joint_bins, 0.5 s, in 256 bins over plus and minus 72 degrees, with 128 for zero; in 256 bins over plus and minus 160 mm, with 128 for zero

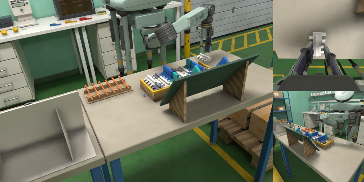R joints 19 111 -68 127 -60 95 -68, 439 262 908, 0 -1 -100, 1 -100 1, 32. Torso joints 551. Base. Camera 1553 -635 1462, -81 29 -51, 39 91 -10

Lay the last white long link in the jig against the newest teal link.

127 128 127 129 127 127 129 69 128 128 128 128
